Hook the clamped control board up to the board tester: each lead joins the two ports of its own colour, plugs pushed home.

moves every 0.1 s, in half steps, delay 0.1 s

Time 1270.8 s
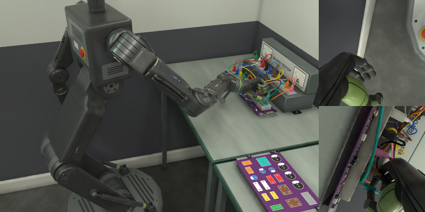C534 R620703563577528443560497580000t518536606i519557609m506545563r490543555l478542551e531672507 L363811598457565438495429430036t515479624i521428626m504427625r488427622l473425609e376687599

R499510502
R499508502500498500500
hold
hold
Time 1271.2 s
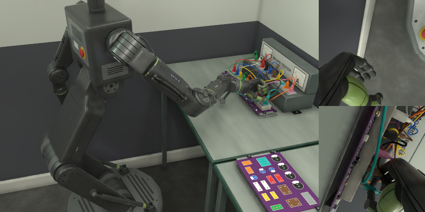C534 R620703563577529443560497580001t518536606i519557609m506545563r490543555l478542551e531672507 L363811598457565438495429430036t515479624i521428626m504427625r488427622l473425609e376687599

hold
R500506500
hold
R500508500
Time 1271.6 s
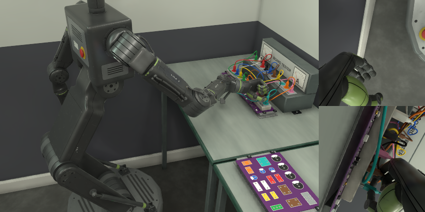C534 R620703563577529444560497580001t518536606i519557609m506545563r490543555l478542551e531672507 L363811598457565438495429430036t515479624i521428626m504427625r488427622l473425609e376687599

R500510500
R500512500
R500514500
hold
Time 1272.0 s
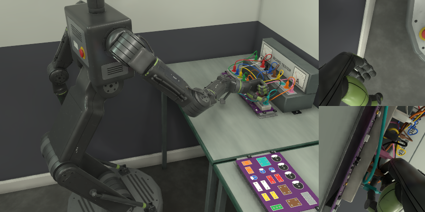C534 R620704563577529444560497580001t517536606i519557609m506545563r490543555l478542551e531672507 L363811598457565438495429430036t515479624i521428626m504427625r488427622l473425609e376687599

hold
hold
R499512502511500509500t504522485i505477482
R498514503521498518500t504525483i505475480
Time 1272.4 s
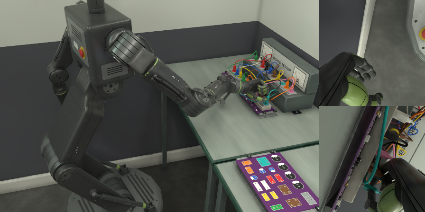C534 R620704563577530444560496580001t517536606i519557610m506545563r490543555l478542551e531672507 L363811598457565438495429430036t515479624i521428626m504427625r488427622l473425609e376687599

R497516505523498517500t505525482i506475479
R497520505519498512500t506526482i506474478
R495522504516498505500
R493526503510498499500
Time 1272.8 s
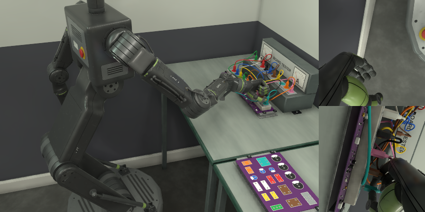C534 R620705564574545450560489580000t514536606i518557610m506545563r490543555l478542551e530672504 L363811598457565438495429430036t515479624i521428626m504427625r488427622l473425609e376687599

R492530502507500497500
R493534500506500499500
R491538499504498500500
R490538496
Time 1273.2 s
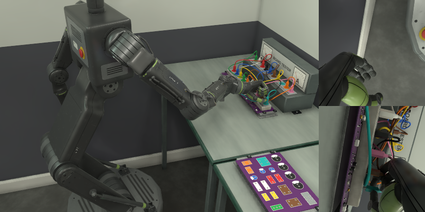C534 R620706564576545453560483579000t511537606i518557610m506546564r490543555l478542551e529673504 L363811598457565438495429430036t515479624i521428626m504427625r488427622l473425609e376687599

R490536496
hold
hold
R490536494498498503500
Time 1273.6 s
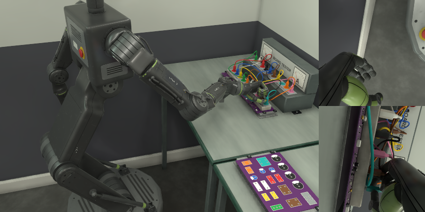C534 R620707563576545454559481578000t511538605i518558610m506546564r490543555l478542551e529674503 L363811598457565438495429430036t515479624i521428626m504427625r488427622l473425609e376687599

R489538491
hold
hold
R493532493
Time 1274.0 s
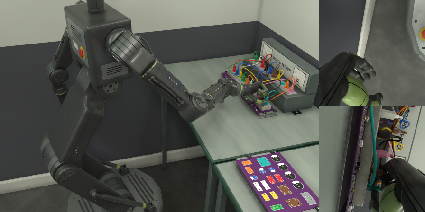C534 R619708563576546454559481578000t511539605i518559610m507546564r490543555l478542551e528674503 L363811598457565437495429430036t515479624i521428626m504427625r488427622l473425609e376687599

hold
R493530493
R495524497492498505500
R497518498491498506500
R499512502491498506500
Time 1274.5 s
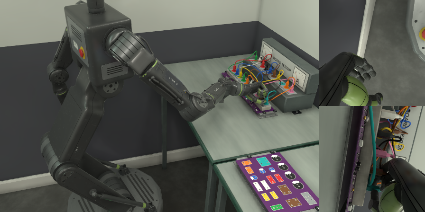C534 R619708563575546453559482579000t511539605i518559610m507546564r490543555l478542551e529674503 L363811598457565438495429430036t515479624i521428626m504427625r488427622l473425609e376687599

R502506504491500506500
R504502505490500505500
R506498506491498504500
R506496506
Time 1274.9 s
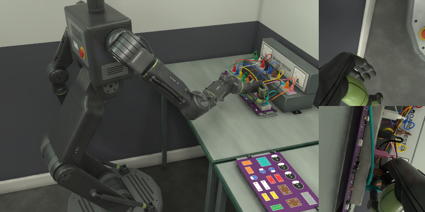C534 R619707563573547451560489579000t514538605i518558610m507546563r490543555l478542551e530673504 L363811598457565438495429430036t515479624i521428626m504427625r488427622l473425609e376687599

hold
hold
R504496505
R504494505
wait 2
R502500501
hold
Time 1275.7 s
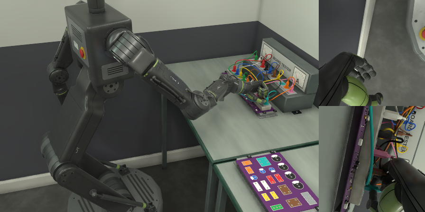C534 R619707563574546451560490580000t514537606i518558610m507545563r490543555l478542551e530672504 L363811598457565438495429430036t515479624i521428626m504427625r488427622l473425609e376687599

hold
hold
R502500501500500500500
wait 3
Rt507524483i506473478
Rt505516490i504480485m500499502r500498502l501500501
Rt504502498i501496494m500500506r500498504l501498505
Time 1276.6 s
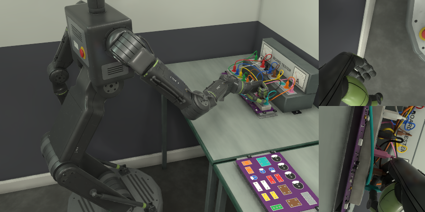C534 R619707563574546451560489579000t514537606i518558610m507545564r490543556l478542551e530673504 L363811598457565438495429430036t515479624i521428626m504427625r488427622l473425609e376687599

Rt503491500i499507497m500498509r500498509l501497506
Rt503490501i499509498m499499509r500499505l501498507
Rt502490502i498509500m499500507
Rt500496501i499504500m499500505r500500502
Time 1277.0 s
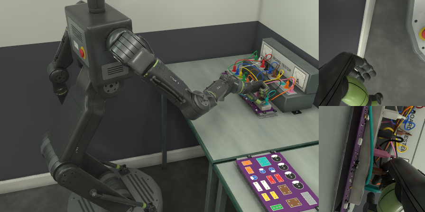C534 R620707563574547451560489579012t517528606i517566608m506543574r490541563l479539558e530672503 L363811598457565438495429430036t515479624i521428626m504427625r488427622l473425609e376687599

Rt500500501i500499500l500500501
Rt500501500i500498500m500500502r500500502
Rr500500502
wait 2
R500498504
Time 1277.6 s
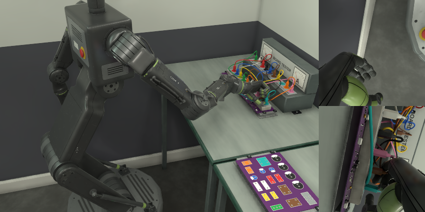C534 R619707563574547451560489579012t518527607i517566608m506543577r490541566l479539559e530672503 L363811598457565438495429430036t515479624i521428626m504427625r488427622l473425609e376687599

R496484510m500500499
R490466515
R482448521499500502500m500501498
R475438520500498504500m500500499
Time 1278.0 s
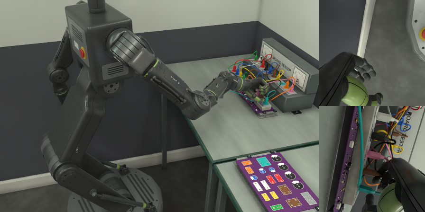C534 R618701565573547451560490580012t518528607i517566608m506543576r490541566l479539559e531672503 L363811598457565438495429430036t515479624i521428626m504427625r488427622l473425609e376687599

R465444518501492513500m500500499
R462454511502486523500m500500499
R463468510505484529500
R466478509506484532500
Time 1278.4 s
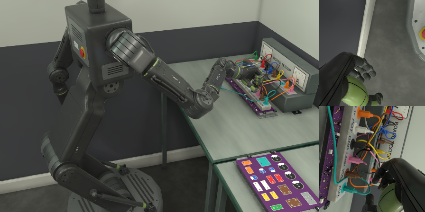C534 R609692569570558458553497585012t518528607i517566608m506544574r490541566l479539559e533668499 L363811598457565438495429430036t515479624i521428626m504427625r488427622l473425609e376687599

R466482509505482534500
R466482509504482531500
R466482509506482532500
R466482509505482534500
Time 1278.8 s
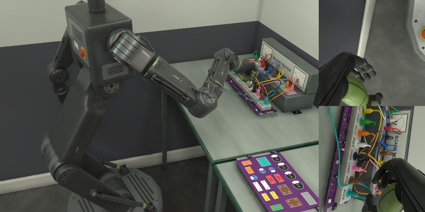C534 R601689571559575469541505591012t518528607i517566608m506544574r490541566l479539559e536664495 L363811598457565438495429430036t515479624i521428626m504427625r488427622l473425609e376687599

R467482507505482534500
R466484509506482532500e514474492
R466484509506482532500e513476494
R466484509504482531500
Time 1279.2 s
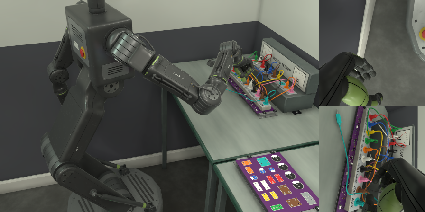C534 R593686573543588479526510596012t518528607i517566608m506544574r490541566l479539559e538658493 L363811598457565438495429430036t515479624i521428626m504427625r488427622l473425609e376687599

R470486510505484529500
R476488508503486525500
R480490506502490520500
R485494505502494515500
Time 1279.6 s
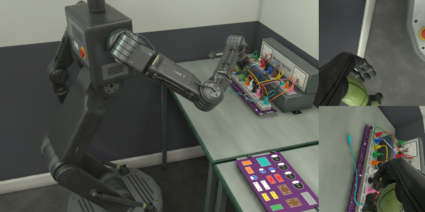C534 R587684575528595485513512598012t518528607i517566608m506544574r490541566l479539559e540656495 L363811598457565438495429430036t515479624i521428626m504427625r488427622l473425609e376687599

R493496503502496508500
hold
hold
hold
B505499500
